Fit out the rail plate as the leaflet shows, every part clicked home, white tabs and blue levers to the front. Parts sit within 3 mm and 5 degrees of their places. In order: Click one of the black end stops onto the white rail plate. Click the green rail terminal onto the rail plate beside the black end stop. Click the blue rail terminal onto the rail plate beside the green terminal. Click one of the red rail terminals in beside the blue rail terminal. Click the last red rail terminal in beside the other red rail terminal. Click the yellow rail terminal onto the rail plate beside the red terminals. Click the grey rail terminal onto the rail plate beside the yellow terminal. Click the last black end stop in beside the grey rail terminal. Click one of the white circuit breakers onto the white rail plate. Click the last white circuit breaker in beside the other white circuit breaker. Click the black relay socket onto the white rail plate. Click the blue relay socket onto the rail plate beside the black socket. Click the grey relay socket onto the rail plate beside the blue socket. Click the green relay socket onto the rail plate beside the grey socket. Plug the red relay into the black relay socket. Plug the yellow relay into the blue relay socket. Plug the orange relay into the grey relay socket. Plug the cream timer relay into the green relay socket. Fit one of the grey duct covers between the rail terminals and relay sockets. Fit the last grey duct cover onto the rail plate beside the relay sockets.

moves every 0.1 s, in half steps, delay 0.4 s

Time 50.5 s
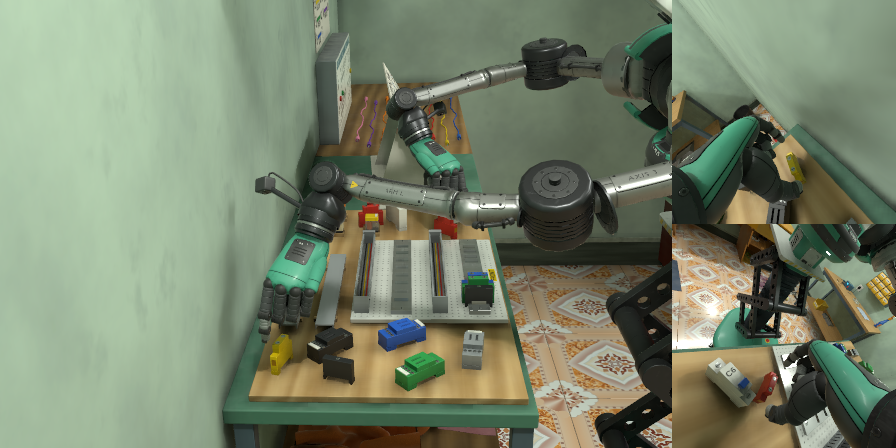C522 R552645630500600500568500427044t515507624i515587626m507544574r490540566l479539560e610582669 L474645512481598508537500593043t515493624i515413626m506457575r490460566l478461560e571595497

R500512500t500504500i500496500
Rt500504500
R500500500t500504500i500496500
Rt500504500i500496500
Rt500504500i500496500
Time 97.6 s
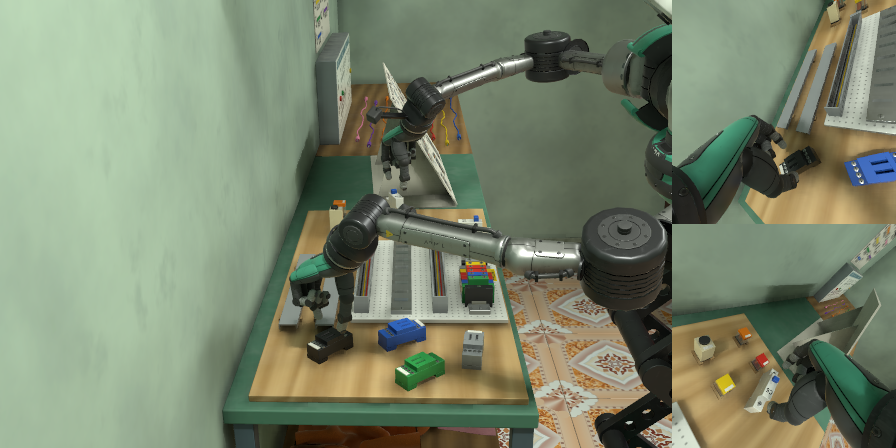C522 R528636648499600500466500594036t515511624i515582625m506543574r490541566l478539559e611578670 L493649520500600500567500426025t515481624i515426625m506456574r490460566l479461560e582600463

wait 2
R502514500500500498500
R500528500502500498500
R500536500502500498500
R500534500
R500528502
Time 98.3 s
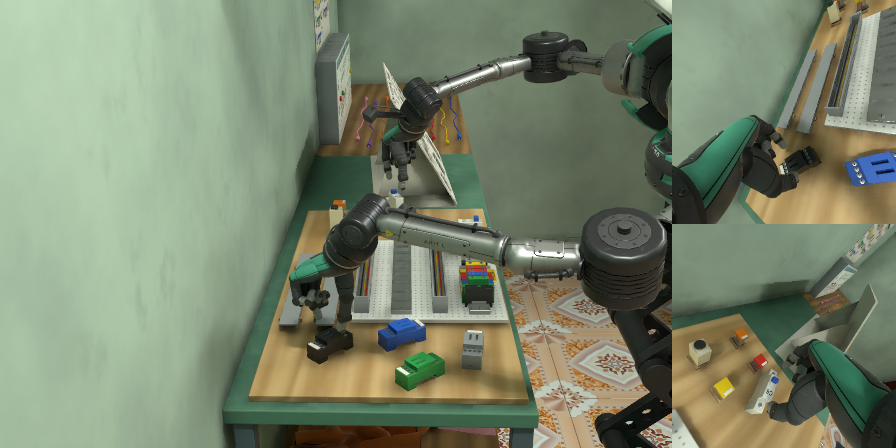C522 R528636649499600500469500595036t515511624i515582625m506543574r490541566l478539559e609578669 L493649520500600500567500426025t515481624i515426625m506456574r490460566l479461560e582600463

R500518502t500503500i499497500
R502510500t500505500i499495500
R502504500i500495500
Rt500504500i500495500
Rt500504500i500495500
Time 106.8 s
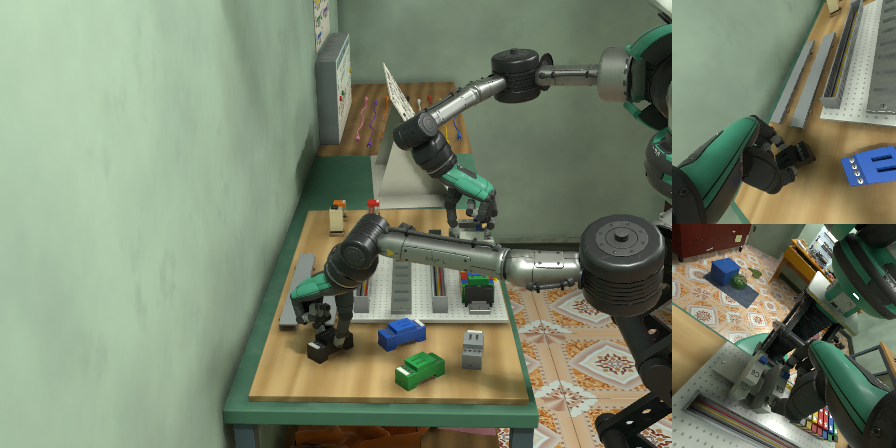C522 R559642589500600500600500493025t515519624i514573625m506545563r490543556l478542551e589583647 L493656520500600500567500426012t515472624i516434625m507456566r490460558l479461553e583602465

R500484502500504500500t500498500i500502500 L523442524500454500500e504472479
R497464507500510500500t500494500i500505500m500499502r500499501l500499501 L527468528498442500500r500498499l500499500
R492442514500520500500i500506500m500499505r500497503l500500503 L531488537500432500500
R487432521500528500500m500498507r500498506l500499504 L536496542500422500500
R481446528500538500500m500499507l501497504e517476525 L539500546500414500500
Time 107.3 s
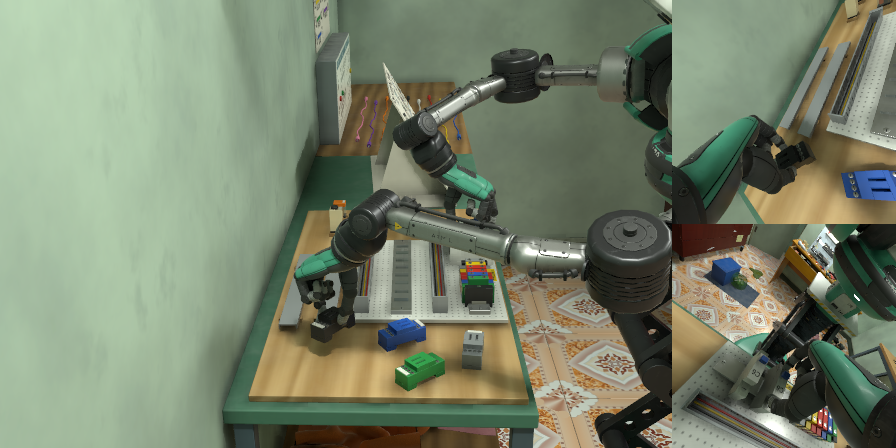C522 R559642589500600499600500494028t515517624i514576625m506545563r490543556l478542551e589583647 L495646522500600500577500437013t515472624i516434625m507455563r490458557l478459551e584599461

R476470535500548500500m500500506l501498505e522484531 L539500548500412500500
R471488542500560500500r500500502e529494537 L540500550500412500500
R466496549500570500500m500500502r500500502e536500544 L541500549500410498500
R461500556500578500500m500500501r500500502l501500502e543502547 L541498549500410498500
R460500560498584500500t500503500i501497500m500500501r500500503e545502549 L541500549498412498500
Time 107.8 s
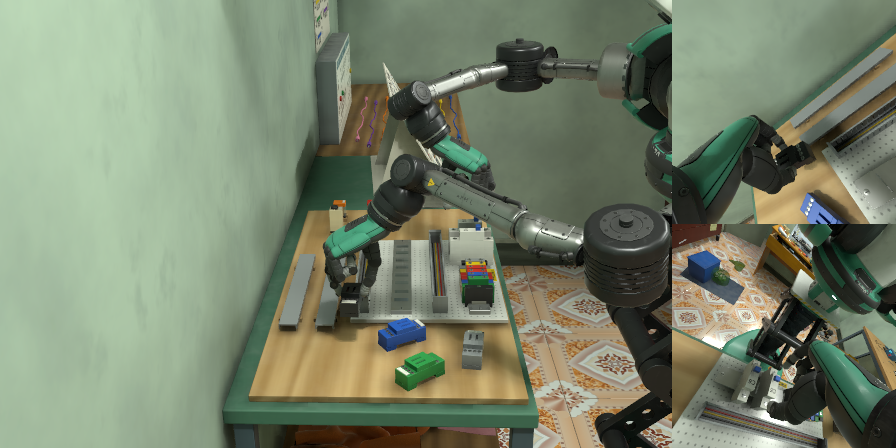C522 R557630592500600499598500478036t515512624i514582625m506543569r490540560l478541554e592578652 L502641530500600500599500485013t515472624i516434625m507455562r490457556l478458551e582598463

R458498562498588500500t500505500i501495500e552500550 L541500549498414498500e477490608
R458500562500590500500i500495500e553502545 L543502547499416496500e472438592
R456498561500590500500t500504500i500495500e554498541 L536498540500424498500e474404580
R458500560500590500500t500504500i500495500e553498537 L530498531498434498500e485416572
R456500561500588502500e553496533 L525508526500446498500e495452562
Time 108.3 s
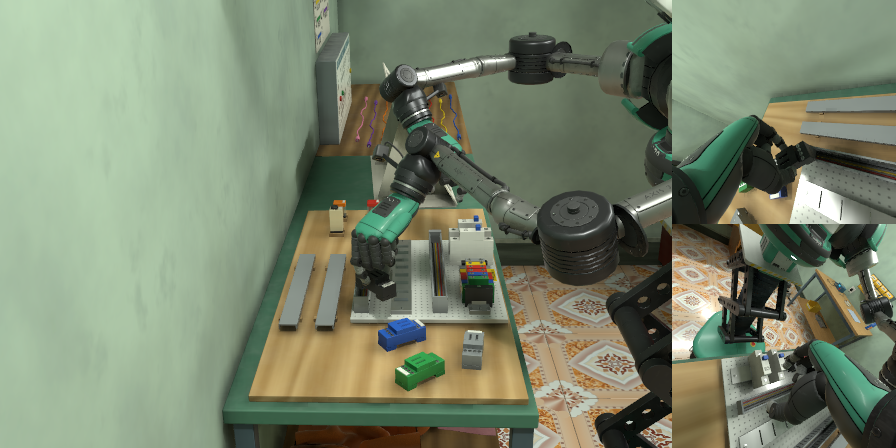C522 R547628606500600499562500421036t515512624i515582625m506543574r490540565l479539559e602577663 L513641543499600501575500566013t515472624i516434625m507455562r490457556l478458551e575601485

R458500560500588502500t499500500i500499500 L520520521502458498500e501480551
R456500561500588502500t500506499i501493499m500500499r500500499l500500499 L513530514502472498500e504496536
R458498558500588500500t500501500i500499500m500500501r501500500l500500499 L507530507500484498500e504498524
R461500556500582500500t500504499i500495499m500500499 L505522503e502500514
R465500551500576502500t499499500i499503500m500500501r500500501l500500501 L502510502500498500500
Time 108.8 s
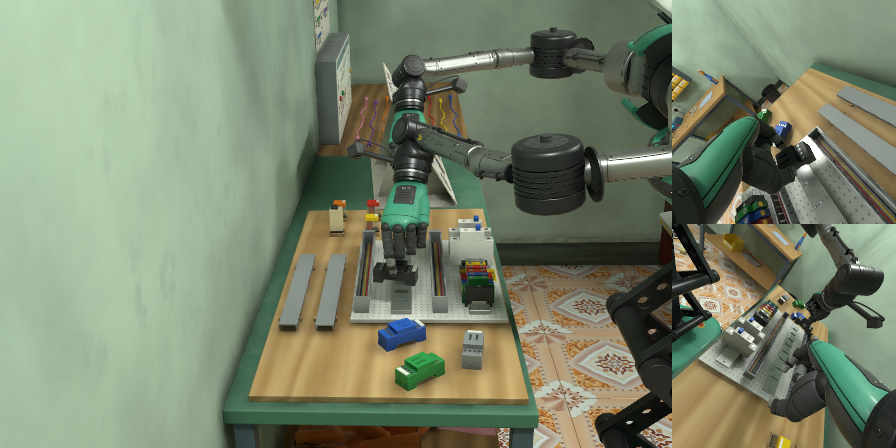C522 R536628622500600499486499401026t516518624i515574625m506544574r490540566l479539560e615577672 L522642553499600500522501598013t515472624i516434625m507455562r490457556l478458551e570586505

R467498543500566502500t500499500l500500501
R474500535502556502500
R479500528502544500500
R484500523502534500500
R488500514502522500500
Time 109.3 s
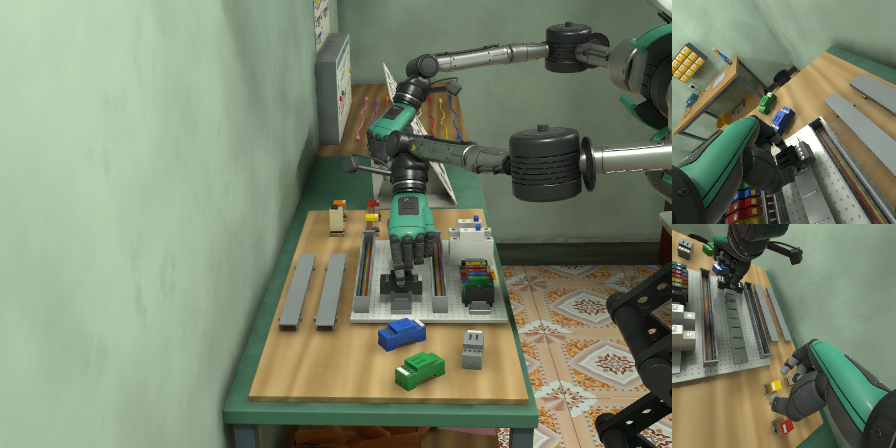C522 R526628637500600499422499437020t515522624i515570625m506543574r491540566l479539559e624575677 L524648555500600500508500600013t515472624i516434625m507455562r490457556l478458551e571585511

R493500507502514502500
hold
R500498502500502500500
hold
hold
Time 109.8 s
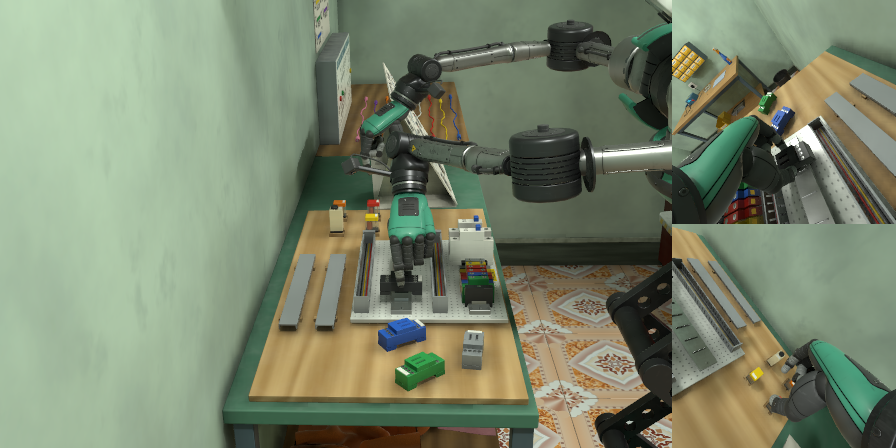C522 R520628644500600499405500470023t515520624i515573625m506543575r490540566l478539560e624574677 L524648555500600500508500600013t515472624i516434625m507455562r490457556l478458551e571585511

L500504500500498498500
L500508500499498496500
L500510500
L500512500
L500510502
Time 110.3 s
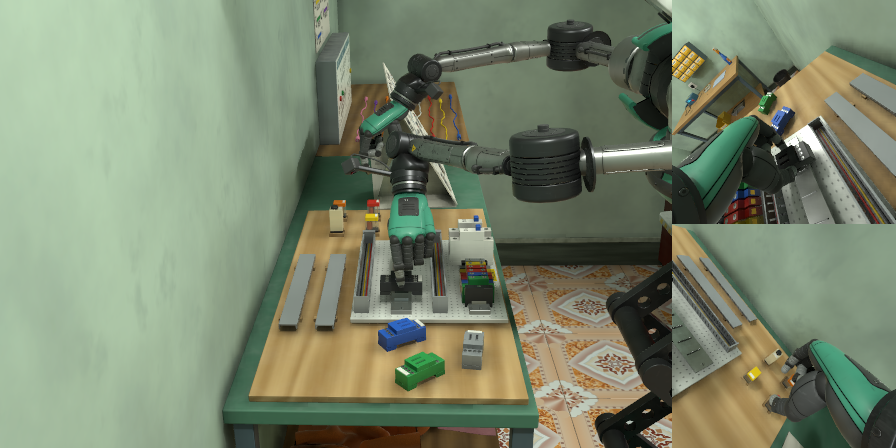C522 R520628645500600499404500473023t515520624i515573625m506543575r490540566l478539560e624574677 L524648555500600500508500600013t515472624i516434625m507455562r490457556l478458551e571585511

L502506502
L502506500
L500508498
L500510500
L500508500
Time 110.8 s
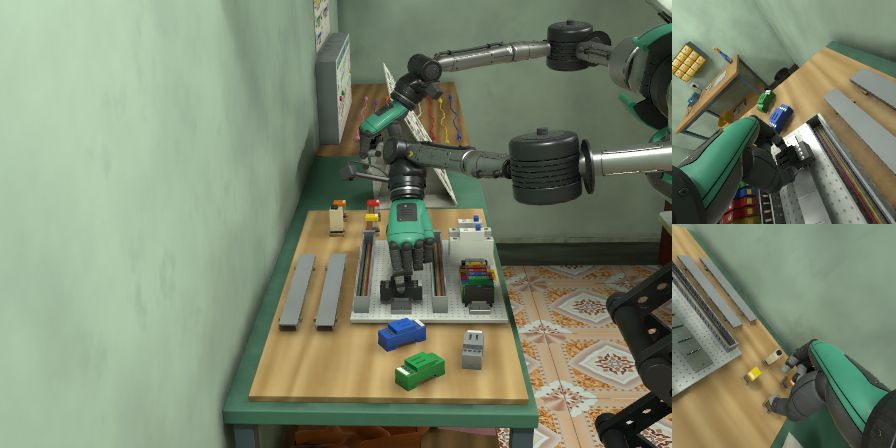C522 R520628645500600499404500473023t515520624i515573625m506543575r490540566l478539560e624574677 L524651555502600499507501600013t515472624i516434625m507455562r490457556l478458551e571587512

L500508500
hold
hold
hold
L500502500t502490497i501510497
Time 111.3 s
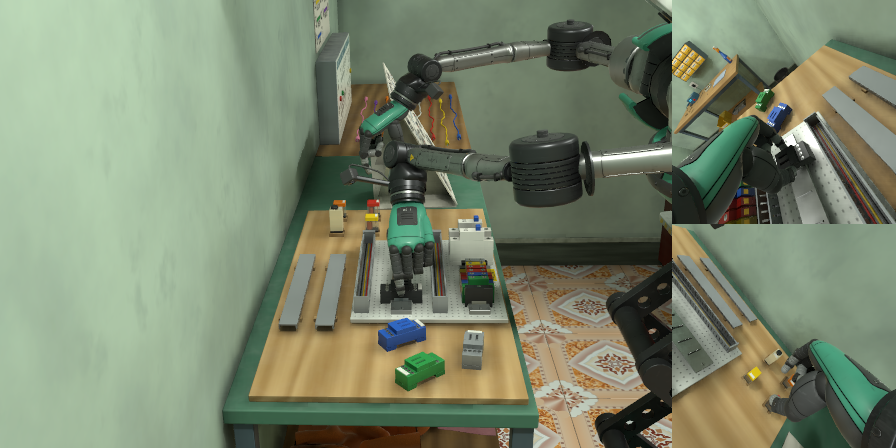C522 R520628645500600499404500473023t515520624i515573625m506543575r490540566l478539560e624574677 L524653555501600499507501600013t515472624i516434625m507455562r490457556l478458551e571588513

L500500500t501500500i500501500
Lt500501500i500499500
L500498500t500502500i500499500
L500484498500504500500t500502500i500498500
L499468496500510500500t500503500i500498500
L501460492500520500500t500505500i500494500m500501504r500502503l501502502e491462471
L502462487500530500500i500495500m500501506r500501503l500501503e491452461
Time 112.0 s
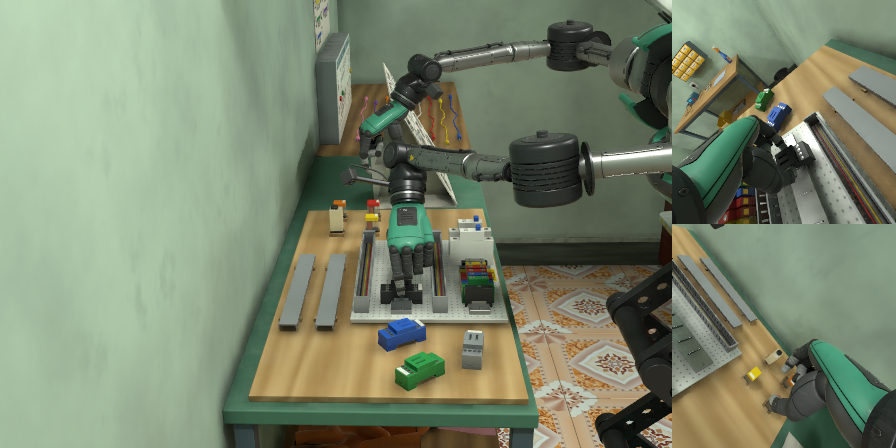C522 R520628645500600499404500473023t515520624i515573625m506543575r490540566l478539560e624574677 L524653555501600499507501600015t515474624i516433625m507455562r490457556l478458551e571588513

L501476482500542500500t500504500m500499507r500502507l501502505e493460448
L498490478500552500500m500500506r500500504l500501504e497470440
L497500472500566500500m500500505r500501502e501476425
L499498470500576500500m500501504r500500502l500500502e505474414
L500500465500584500500e512474400
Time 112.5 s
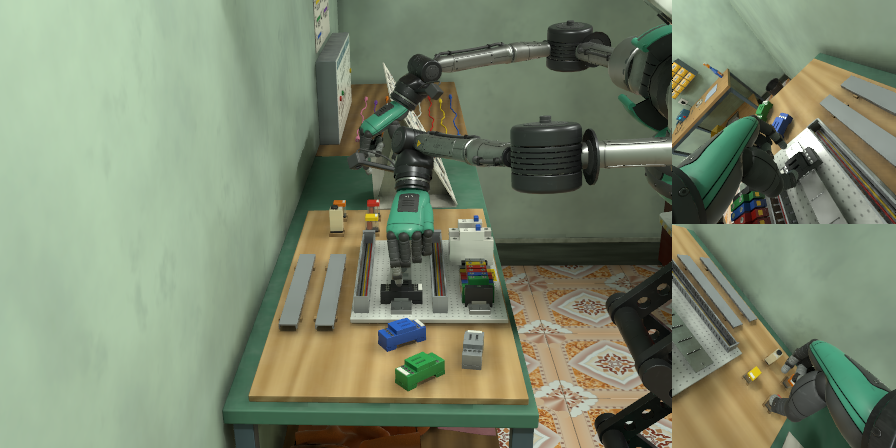C522 R520628645500600499404500473023t515520624i515573625m506543575r490540566l478539560e624575677 L524645553501600499524501597023t515479624i515426625m507456567r490458559l478459553e570581507

L498502464500588500500r500500502l501500502e521490391
L498500464502588500500r500500502e531492389
L498500464502590500500e538492396
L498498464502590500500l500500501e547490398
L498500464500590500500r500501501e552496405
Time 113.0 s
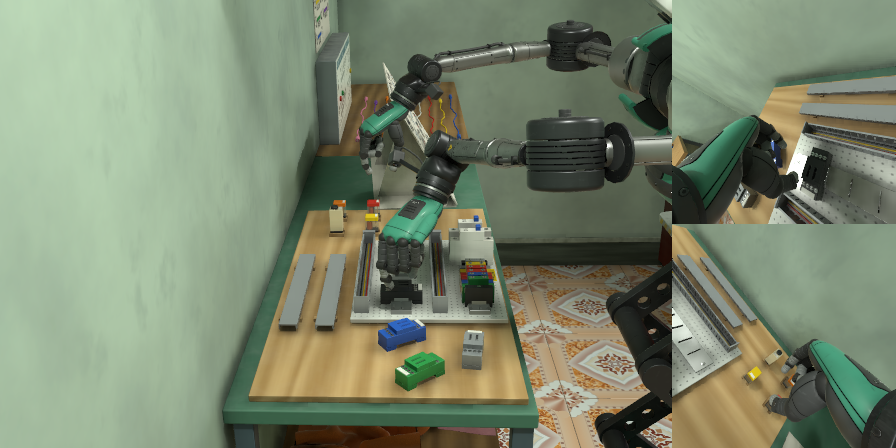C522 R520628645500600499404500473023t515520624i515573625m506543575r490540566l478539560e624575677 L523645546500600499578501562025t515481624i516426625m507456574r490459564l478460558e570574487

L498500464502590500500e552496419
L498500464502590498500
L498500468502584498500
L497498470502578500500
L495498472502568500500
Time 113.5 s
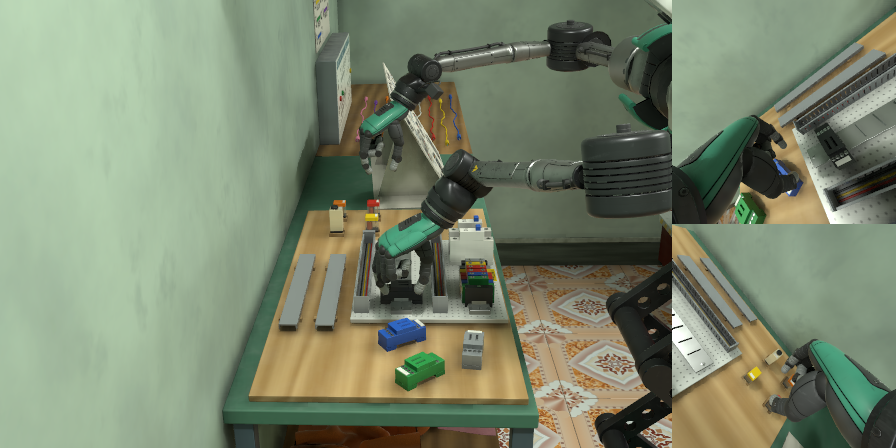C522 R520628645500600499404500473023t515520624i515573625m506543575r490540566l478539560e624575677 L523645538500600499600500495025t515481624i516426625m507456574r490459565l479461559e580572461

L495498474502560498500
L496500480502552500500
L498504486502542500500
L498514490502530500500
L499524494500518500500
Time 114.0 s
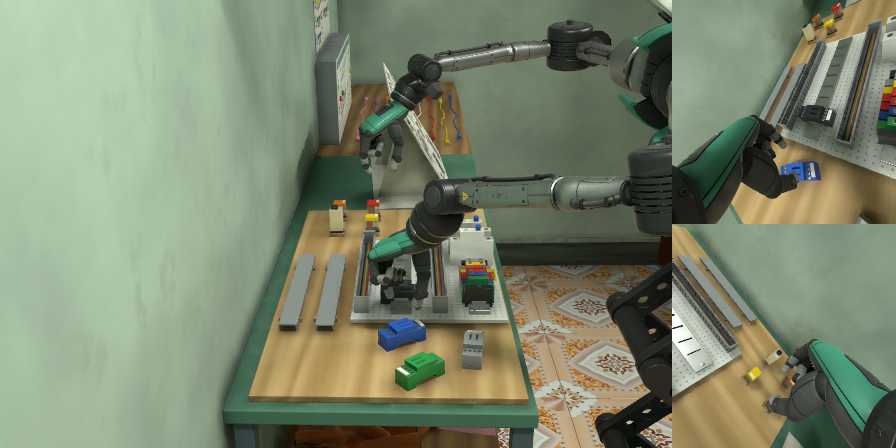C522 R520628645500600499404500473023t515520624i515573625m506543575r490540566l478539560e624574677 L522645529500600499568500426025t515481624i516426625m507456574r490460566l479460559e590572449

L499522496500510500500
hold
hold
hold
hold
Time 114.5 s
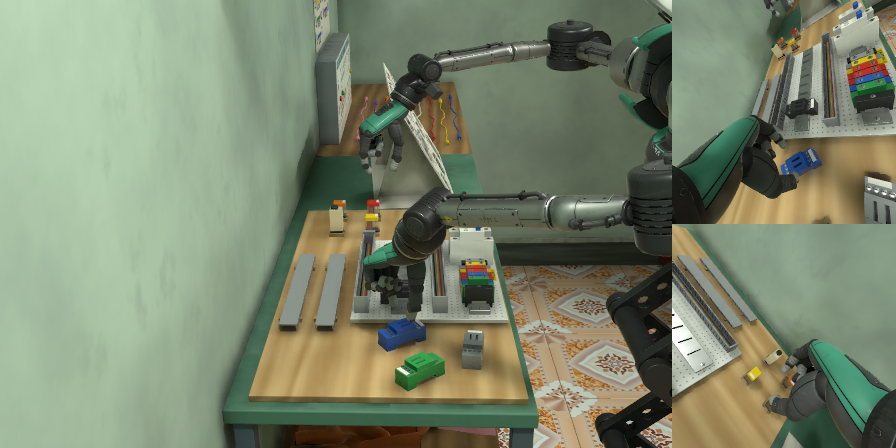C522 R520628645500600499404500473023t515520624i515573625m506543575r490540566l478539560e624574677 L522648526500600500545500411025t515481624i516426625m507456574r490460566l479460559e590577448

L502512498500498498500e496496503
L502524498498498498500
L502530498
L500526500t500498500i499502500
L500518498t500496500i499505500
L500508500
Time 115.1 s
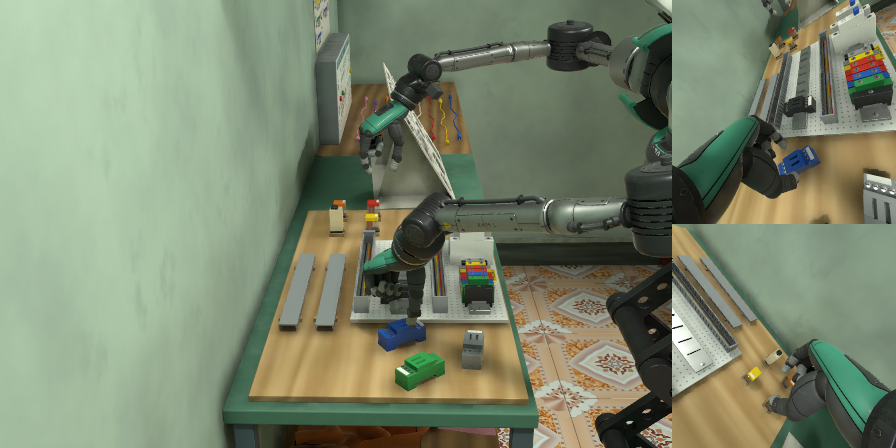C522 R520628645500600499404500473023t515520624i515573625m506543575r490540566l478539560e624574677 L522651525501600500544500410025t515481624i516426625m507456574r490460566l479460559e589578448

Lt500496501i500505500
Li500505500
Lt500497500i500505500
Lt500495500i500503500
Lt500494500i501500500
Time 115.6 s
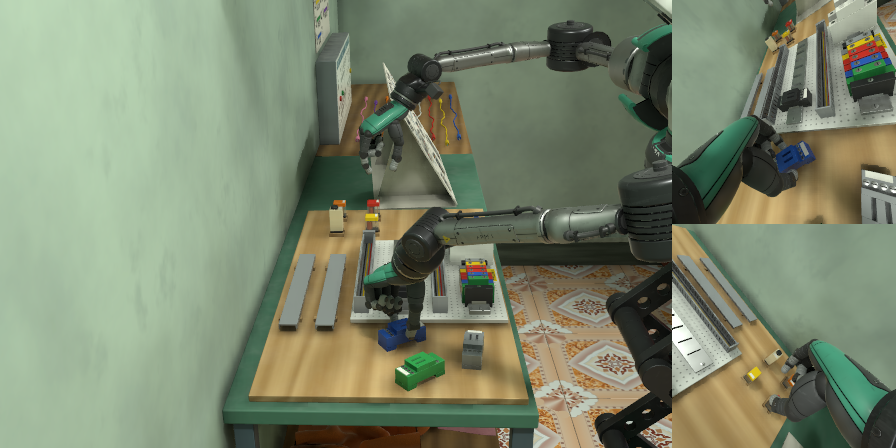C522 R520628645500600499404500473023t515520624i515573625m506543575r490540566l478539560e624575677 L522655525500600499544499410019t515477624i515430625m507456574r490460566l479460559e589579449

Lt500492498i501508498r500500499
Lt501485496i502517495m500500497r500500497l500500498
Lt502480493i504524492l501500497
L500496500m500500497r500500497
L501482504500502500500t502479493i504523492m500500497r500500497l501499498
L502464512500504500500m500500497r500500497l501500498
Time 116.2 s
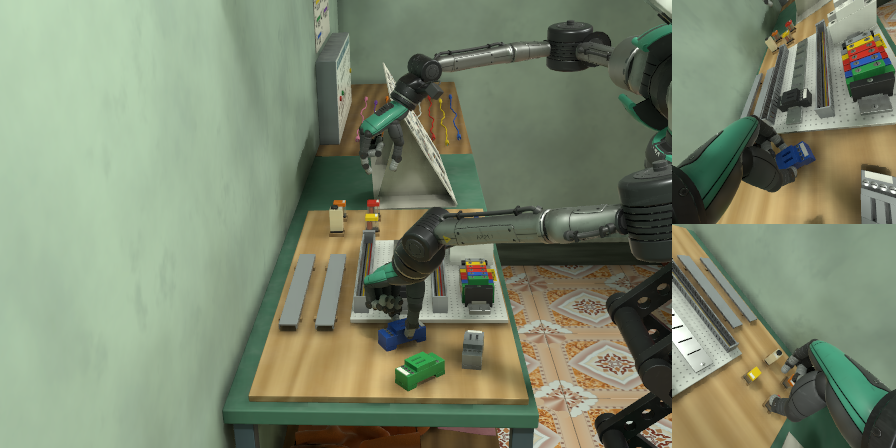C522 R520628645500600499404500473023t515520624i515573625m506543575r490540566l478539560e624575677 L522655525500600499544499410013t515473625i515433626m507456574r490460565l478460559e589579449

L505440538500512500500m500500497r500500497l500500498
L506428568500522500500
L506440601500534500500i502522492m500500497r500499497l500500498e454482559
L508464621500540498500e444490581
L507484631500544498500t503479493m500500497l500499498e441506598
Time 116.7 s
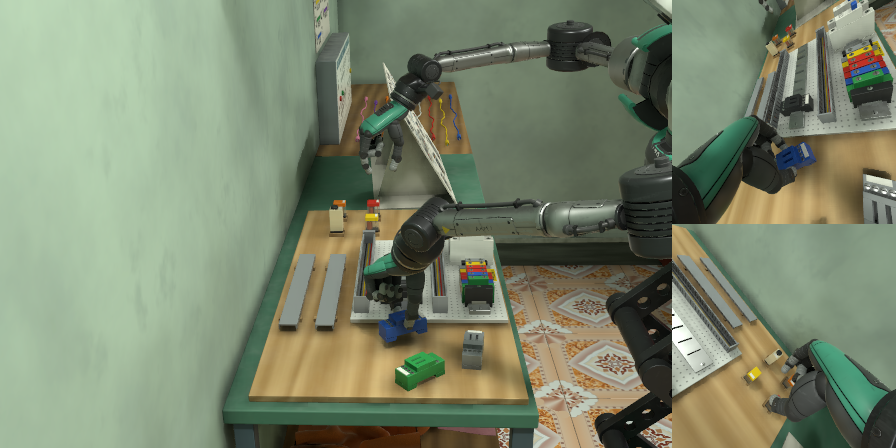C522 R520628645500600499404500473023t515520624i515573625m506543575r490540566l478539560e624575677 L522651527500600499542499409012t515473624i517435626m507456568r490460561l479460555e589578449

L509498626500544500500e446516605
L508514610500538500500m500499498r499499499l500499498
L506526586500528500500
L505536552500516500500
L502534522500508502500r500499499l500499499
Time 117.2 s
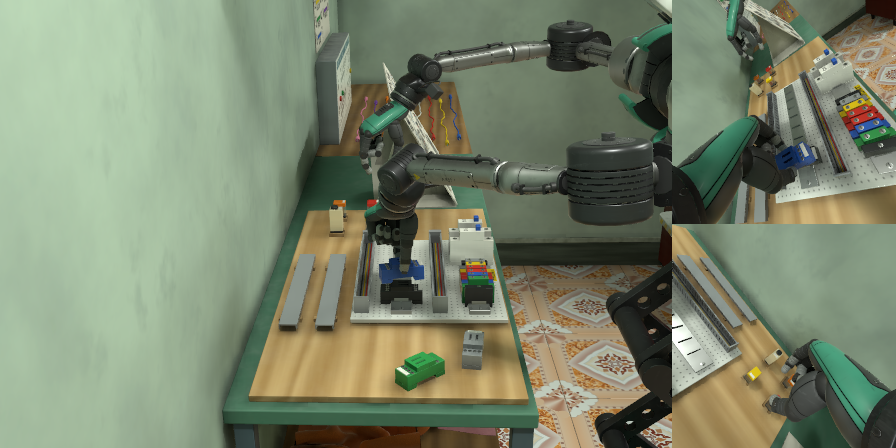C522 R520628645500600499404500473023t515520624i515573625m506543575r490540566l478539560e624575677 L524640555501600499511499401012t516473624i515435625m507456564r490459558l479460553e577576466

L501522504
L500510500
hold
hold
hold
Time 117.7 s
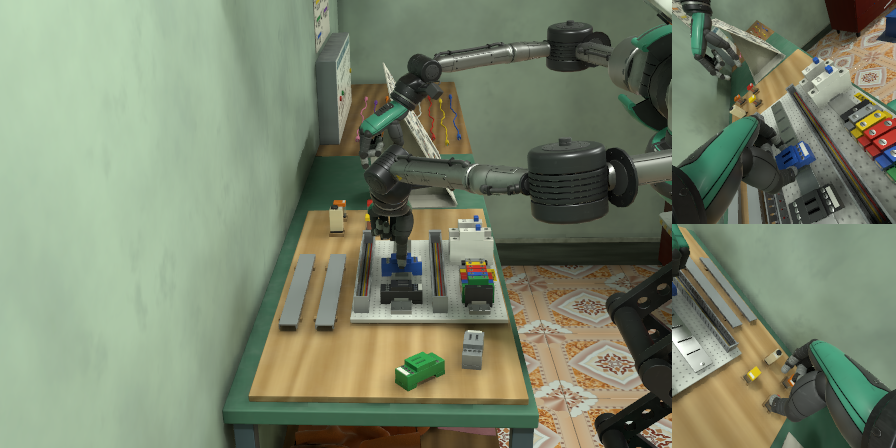C522 R520628645500600499404500473023t515520624i515573625m506543575r490540566l478539560e624575677 L525648571501600498492498400013t516473624i515435625m507455563r490458556l478458551e571582484

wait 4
L502504500504502501500
L502508502506504501500t501479494r500499500
L502510500506504501500
L500510500
L500510500
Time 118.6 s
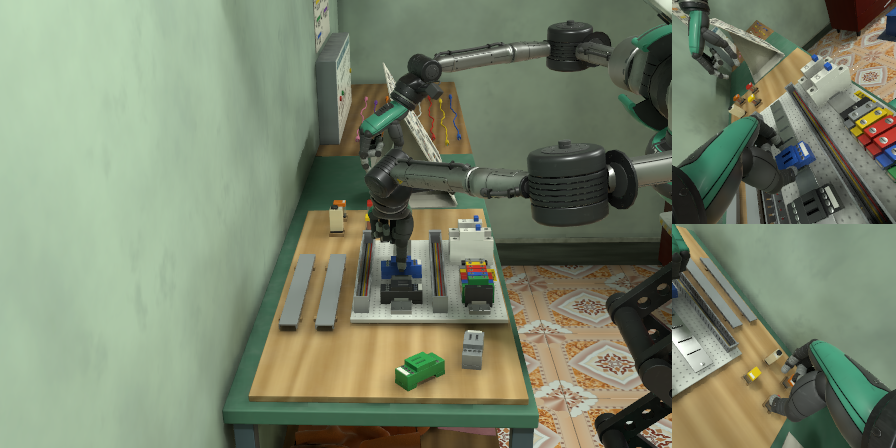C522 R520628645500600499404500473023t515520624i515573625m506543575r490540566l478539560e624575677 L525648571501600499492499400013t516473624i515435625m507455563r490458556l478458551e571583484

L500508502
L500508500
L502508500
L502510500
L500510500
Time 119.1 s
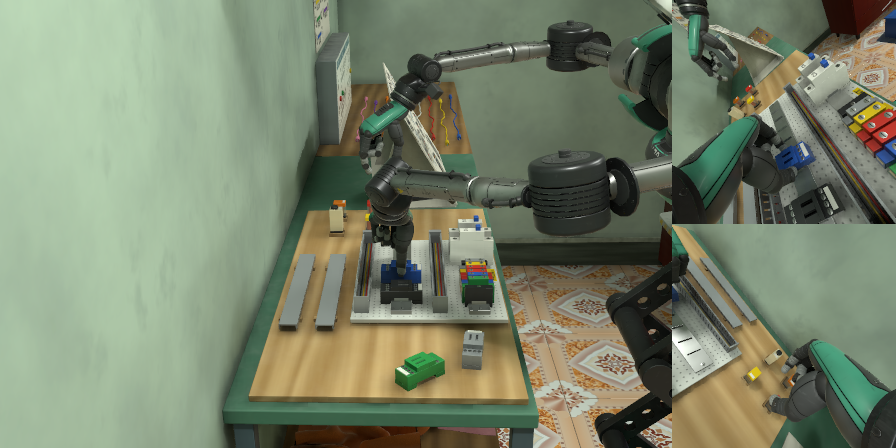C522 R520628645500600499404500473023t515520624i515573625m506543575r490540566l478539560e624575677 L525651571500600502490502401013t516473624i515435625m507455563r490457556l478458550e571586483

hold
hold
hold
L500504500t500489497i502511497
L500500498t499500500i500500501e500492500
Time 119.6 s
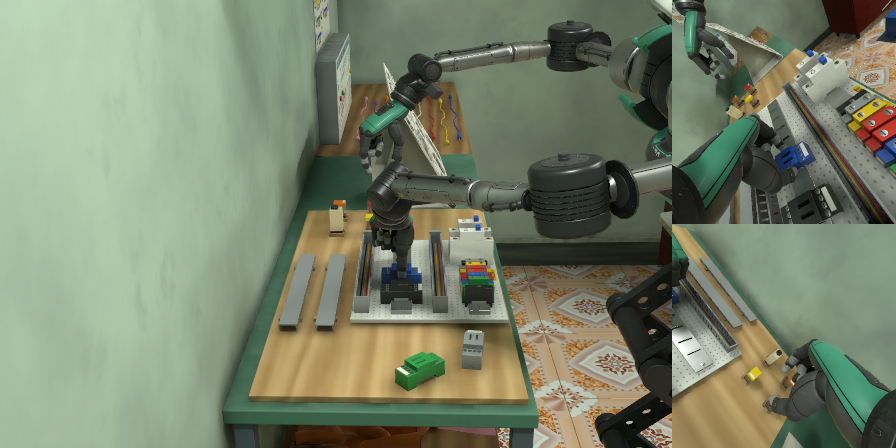C522 R520628645500600499404500473023t515520624i515573625m506543575r490540566l478539560e624575677 L525652571500600502490502400013t516473624i515435625m507455563r490457556l478458550e571587484

Lt500501500i500499500
L500498500t500502500i500499500
L500486500t500502500i500499499
L500470498500498500500t500502500i500498500
L504460489500492500500t500506500i500493500m500501504r500502503l500502503
L510460476500484500500t499505500m500502507r500503504l500501503
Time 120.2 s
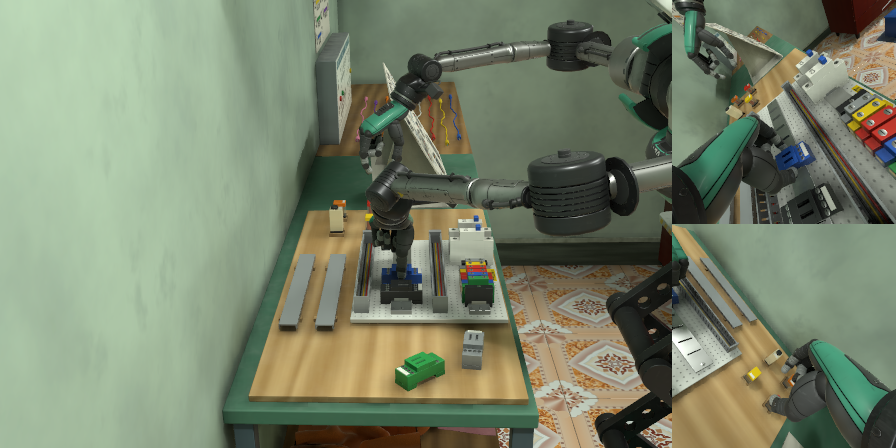C522 R520628645500600499404500473023t515520624i515573625m506543575r490540566l478539560e624574677 L525652571500600502490502401015t516475624i515433626m507455563r490457556l478458550e571586484

L520476452500468500500m500502507r500502506l501502506
L526490430498450500500t500501500m499500506l501501503e533454411
L534500408498436498500m499499505e547440400
L540500397500428498500r500500502l500500502
L545502392500424498500r500500502l500500503e570458404
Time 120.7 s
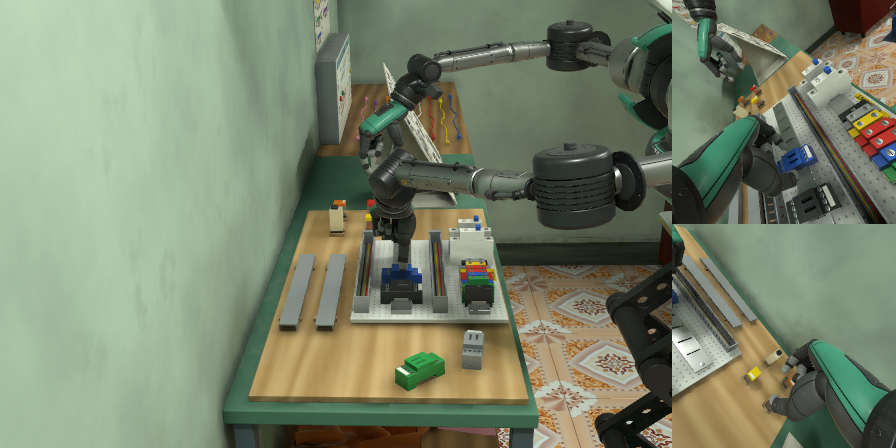C522 R520628645500600499404500473023t515520624i515573625m506543575r490540566l478539560e624574677 L526646569500600502496502400023t515480624i515427626m507457567r490459558l478459553e572582479

L548500394500422498500r500500502l500500502e578494405
L545500390500420498500r500500502l500500502
L544502384498416498500r500500502
L539500391498422498500
L536504406498432498500
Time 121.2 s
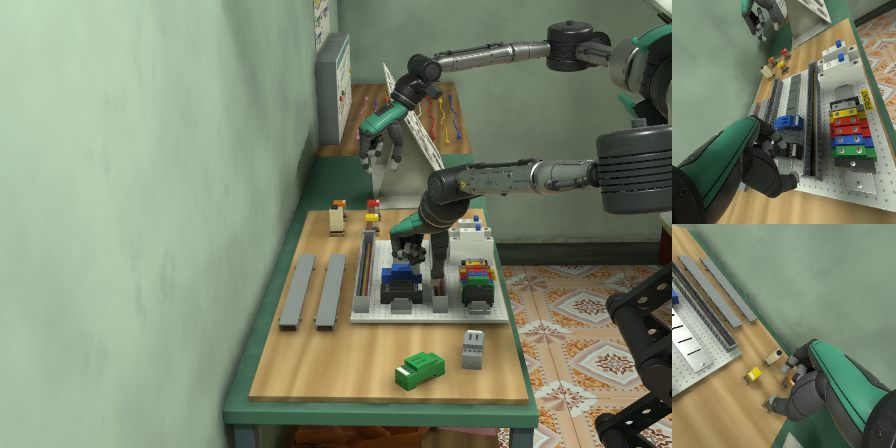C522 R520628645500600499404500473023t515520624i515573625m506543575r490540566l478539560e624574677 L534645546499600501549501413025t515481624i515426626m506457574r490460564l478461557e585569454

R500500500 L526514430498450498500
L516524454498466498500
L508524474498482498500
L502514489498492498500
hold
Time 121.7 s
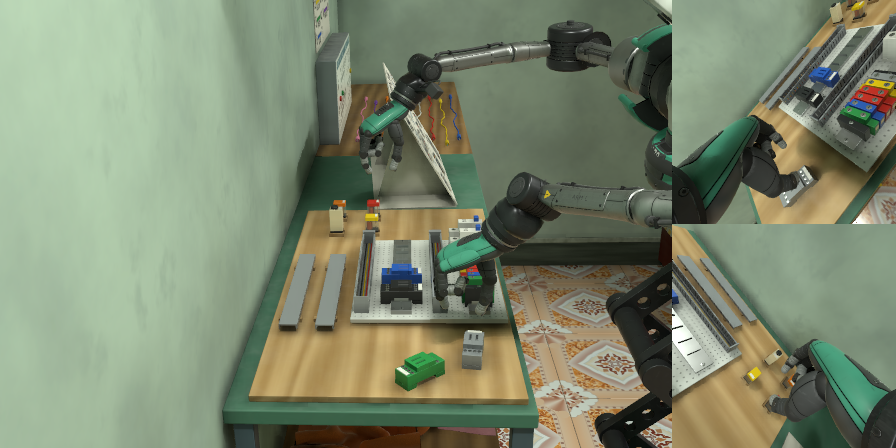C522 R520628645500600499404500473023t515520624i515573625m506543575r490540566l478539560e624575677 L546645519500600501593501463025t515481624i515425626m506457574r490460566l478461559e607575435

L500500500
hold
hold
L500502500
L500512500498502500500
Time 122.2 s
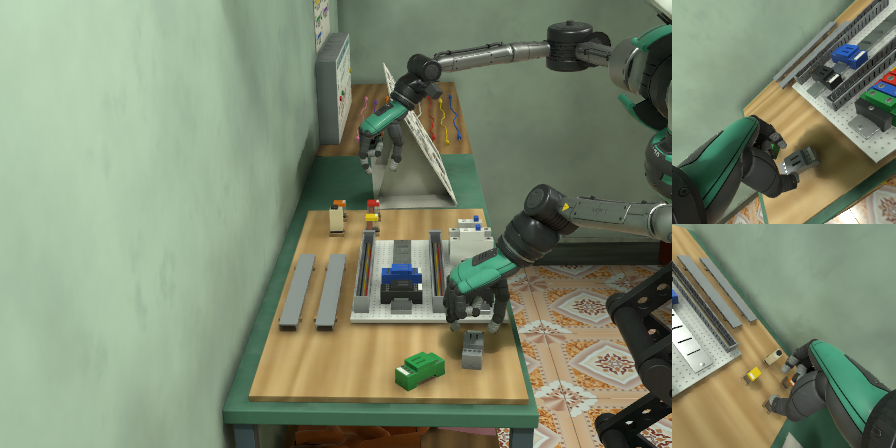C522 R520628645500600499404500473023t515520624i515573625m506543575r490540566l478539560e624575677 L548649513500600501598500478025t515481624i515425626m506457574r490460566l478461559e610577433

L502524500498504500500
L502528500
L500526500t500497500i500504500e492500503
L500516500t500495500i500506500
L500508500i500506500
Lt500496500i500506500
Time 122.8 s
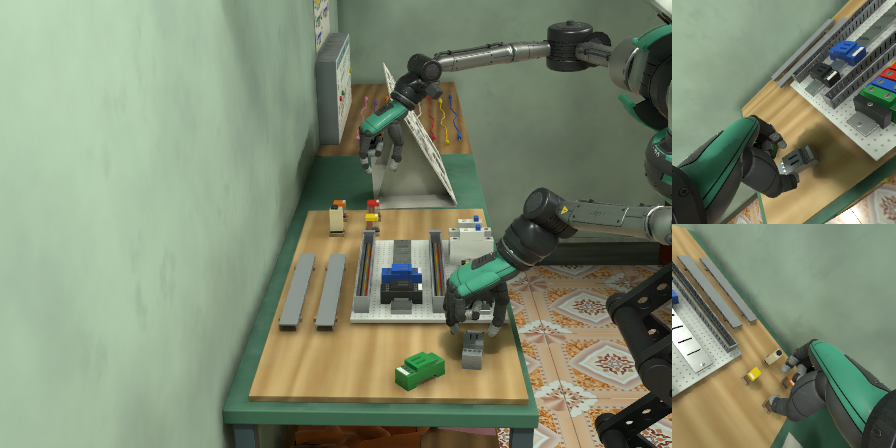C522 R520628645500600499404500473023t515520624i515573625m506543575r490540566l478539560e624575677 L548651513500600499597500477025t515481624i515425626m506457574r490460566l478461559e609577434

Lt500496500i500506500
Lt499496500i500506500
Lt500496500i500502499
Lt500496499i501507498
Lt501488497i502515496m500500497r500500497l501500498
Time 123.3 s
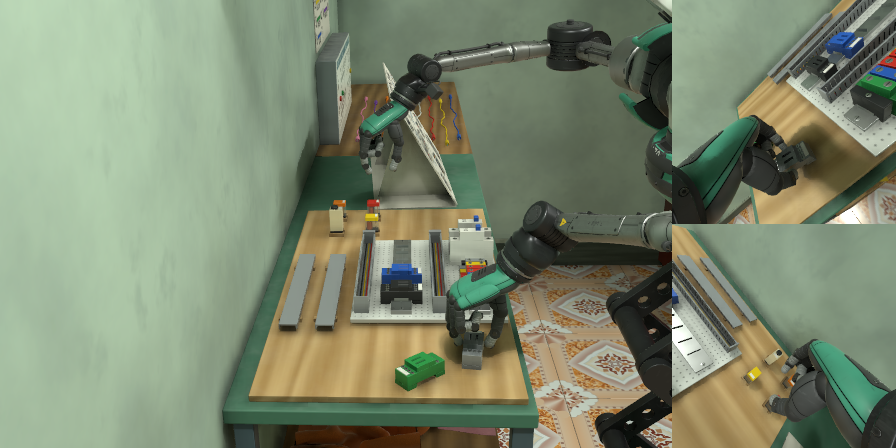C522 R520628645500600499404500473023t515520624i515573625m506543575r490540566l478539560e624574677 L548655513500600499597500476017t515476624i515432626m506457574r490460566l478461559e608578434

Lt502480494i503522493
Lt502478493m500500497r500500497l501499497
L500496502t502477493i504522492m500500497r500500497
L498482511500506500500m500500497r500500497l500500498
L494464523500514500500m500500497r500500497l500500498
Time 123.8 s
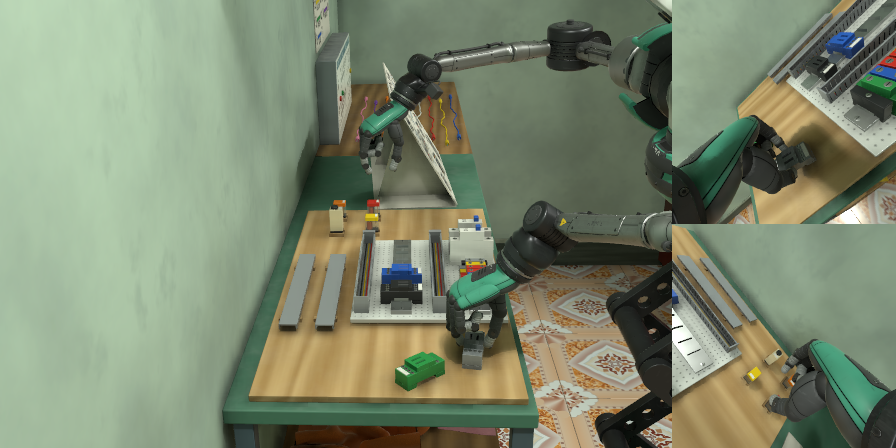C522 R520628645500600499404500473023t515520624i515573625m506543575r490540566l478539560e624574677 L548655513500600499597500477014t515475625i515435625m506456574r490460566l478461559e608578434

L486440545500526500500i502522492m500500497r500500497l500500498
L480426569500536500500
L473438596500552500500t503478493m500500497r500499497l500499498e438460542
L468462616500564498500e420460563
L462484629500570498500m500500497l500499498e411470581
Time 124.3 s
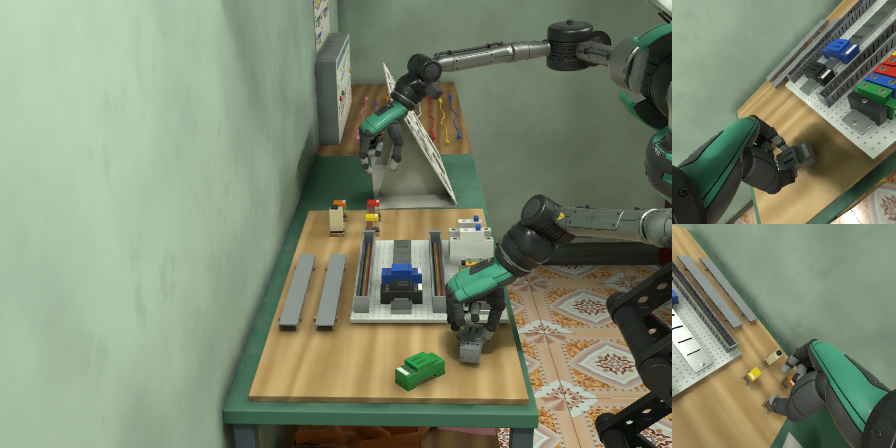C522 R520628645500600499404500473023t515520624i515573625m506543575r490540566l478539560e624574677 L547652515500600500596500472013t515474624i517436626m506456568r490460561l479460555e607577435

L460490635500574500500e410482600
L461500635500574500500m500499498r499499499l500499498e414500611
L461498635502574500500
L463502633502572500500
L464502626502570500500
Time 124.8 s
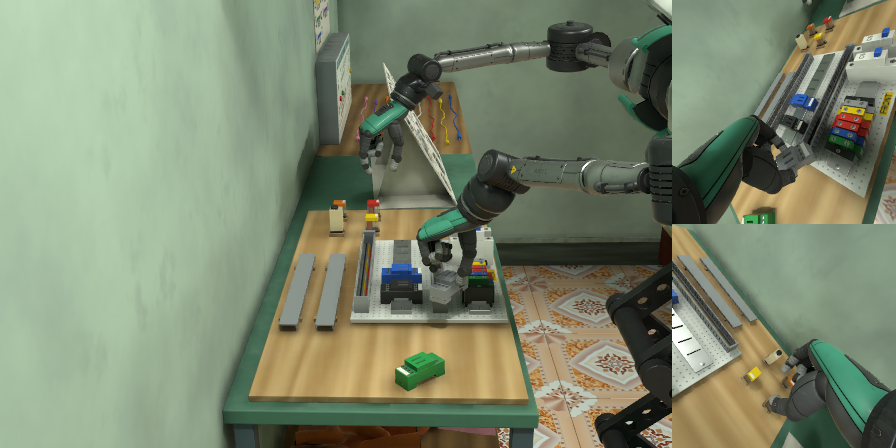C522 R520628645500600499404500473023t515520624i515573625m506543575r490540566l478539560e624575677 L540639540501600499573499432013t516474624i515436625m506456564r490459557l478459552e591568448

L471520609502560500500
L477536585504548499500
L486542555502532502500
L492536532502518502500e497526551
L497524515502508502500
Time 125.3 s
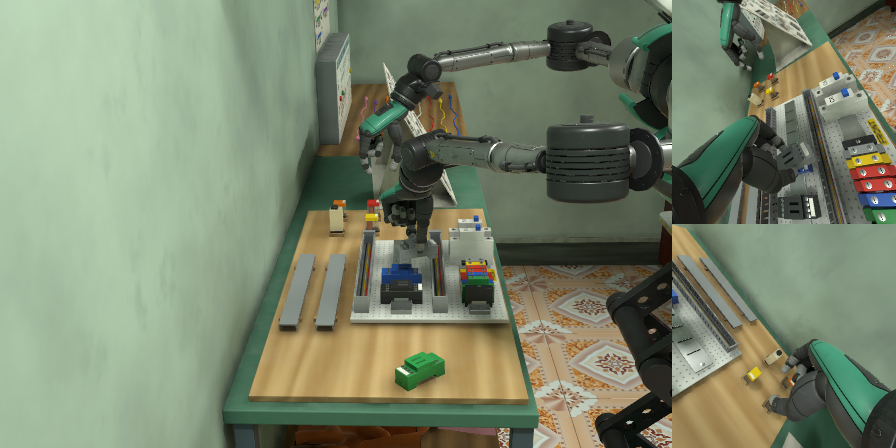C522 R520628645500600499404500473023t515520624i515573625m506543575r490540566l478539560e624574677 L530639574500600498517498402013t516474624i515436625m506455562r490458556l478458551e572575479

L497512505
L498504500
hold
hold
hold
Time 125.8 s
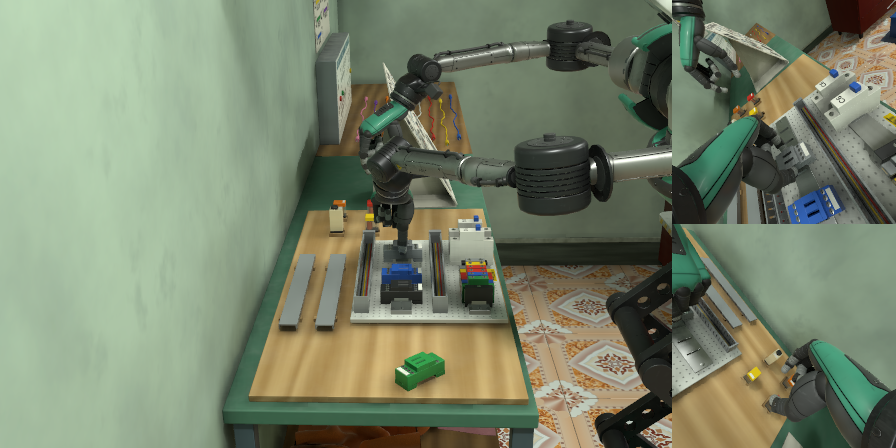C522 R520628645500600499404500473023t515520624i515573625m506543575r490540566l478539560e624575677 L527648588500600499491499400013t516474624i515436625m506455562r490458556l478458551e570585498

hold
hold
Lt501478493r500499499
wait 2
L500502500500502500500
L500504498
L502508498502502500500
